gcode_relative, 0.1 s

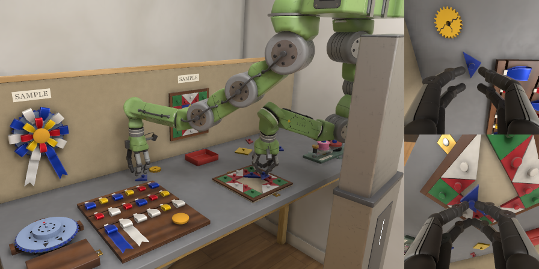R 274 0 922, 21 -23 -95, 73 69 0, 8, tips 18 -11 146, 18 13 146, -18 5 145, -18 -5 145. L 635 346 907, 0 0 -100, -99 13 0, 23, tips 18 19 146, 18 -19 146, -18 -19 146, -18 19 147. Base. Camera -396 1017 1452, 67 -67 -31, -71 -71 0

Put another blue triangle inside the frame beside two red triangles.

T1 G91 G1 X0.3 Y-1.1 Z-3.9 A-0.5 B-0.2 C-1.5 S0.0
T2 G91 G1 X0.0 Y-0.1 Z-7.0 A0.0 B0.0 C0.0 S22.8
